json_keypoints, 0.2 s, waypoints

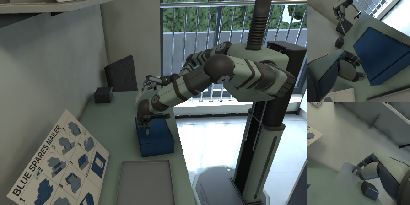R 550 -207 199, 74 26 -62, 66 -20 72, 0, tips 13 35 103, 15 44 105, 5 38 53, -8 36 47. L 566 104 133, 0 0 -100, -14 99 0, 30, tips 12 -18 105, 17 -60 105, 3 -61 106, -10 -61 102. Base. Camera 609 855 693, -9 -87 -48, -99 12 -2
{"right": {"points": [461.1, -237.3, 272.6, 543.8, -204.6, 191.5, 557.1, -208.7, 205.9], "thumb": [13.2, 34.9, 103.3], "index": [14.5, 43.5, 104.9], "middle": [5.2, 37.6, 52.9], "ring": [-8.2, 35.8, 46.9]}, "left": {"points": [566.2, 103.9, 253.4, 562.6, 128.4, 133.3, 569.5, 79.0, 133.4], "thumb": [12.5, -18.2, 104.6], "index": [17.5, -60.4, 105.2], "middle": [3.3, -60.8, 105.5], "ring": [-10.4, -60.8, 101.8]}, "base": [0.0, 0.0, 0.000]}

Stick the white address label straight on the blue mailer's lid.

{"right": {"points": [452.1, -179.8, 272.4, 534.8, -143.4, 192.8, 548.0, -146.9, 207.4], "thumb": [15.0, 40.3, 101.3], "index": [15.3, 37.4, 102.6], "middle": [5.2, 37.6, 52.8]}, "left": {"points": [566.1, 104.0, 253.5, 562.6, 128.7, 133.4, 569.4, 79.2, 133.5], "thumb": [12.4, -17.9, 104.7], "index": [17.4, -60.6, 105.3], "ring": [-10.4, -60.8, 101.9]}, "base": [0.0, 0.1, 0.000]}
